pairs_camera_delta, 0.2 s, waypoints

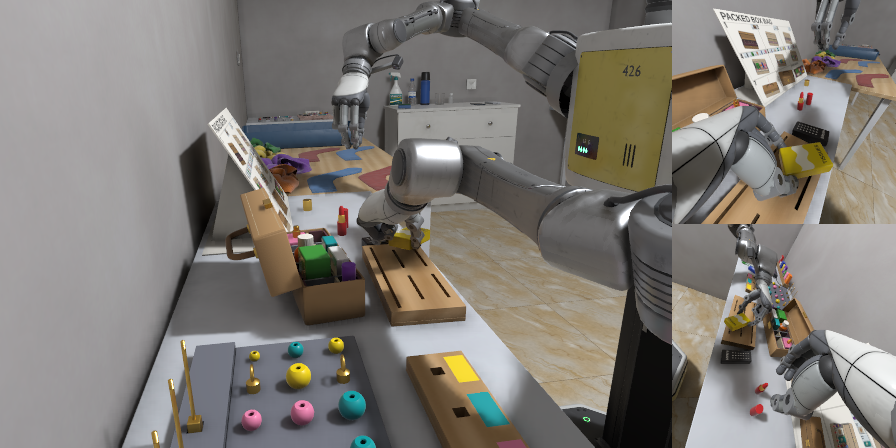R 43 -185 1053, 4 95 31, -37 30 -88, 30, tips 15 27 134, 25 74 135, 7 74 135, -11 43 71. L 113 25 840, 38 62 69, 82 13 -56, 26, tips 14 -21 134, 16 -77 135, 7 -48 68, -11 -45 61. Base. Camera 354, -3 -95 -31

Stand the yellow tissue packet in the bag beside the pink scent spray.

R: position x=+0 y=+0 z=+0 grip=-1 thumb thumb_x=+0 thumb_y=+0 thumb_z=+0 ring ring_x=+0 ring_y=+0 ring_z=+0 | L: position x=+0 y=-1 z=-1 grip=-15 thumb thumb_x=+0 thumb_y=-10 thumb_z=-2 index index_x=+1 index_y=+10 index_z=-2 middle middle_x=+0 middle_y=+0 middle_z=+0 ring ring_x=+0 ring_y=+0 ring_z=+0 | base forward=+0 left=+0 turn_left=+0.0
